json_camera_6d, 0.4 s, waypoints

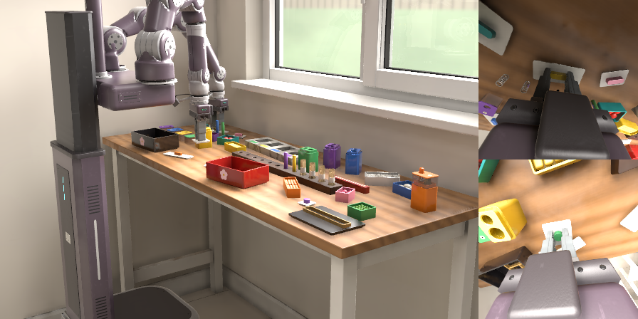R -141 -83 2281, 1 97 25, 39 23 -89, 16. L -94 -135 2621, 1 97 24, 71 17 -68, 31. Base. Camera 1371, -1 -97 -25
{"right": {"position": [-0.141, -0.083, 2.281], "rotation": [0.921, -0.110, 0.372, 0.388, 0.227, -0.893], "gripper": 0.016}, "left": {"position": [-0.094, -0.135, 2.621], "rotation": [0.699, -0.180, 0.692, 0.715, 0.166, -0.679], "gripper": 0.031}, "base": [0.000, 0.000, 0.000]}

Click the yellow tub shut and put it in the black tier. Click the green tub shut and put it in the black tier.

{"right": {"position": [-0.142, -0.139, 2.268], "rotation": [0.922, -0.107, 0.373, 0.388, 0.225, -0.894], "gripper": 0.000}, "left": {"position": [-0.085, -0.228, 2.601], "rotation": [0.699, -0.185, 0.691, 0.715, 0.165, -0.679], "gripper": 0.001}, "base": [0.000, 0.000, 0.000]}
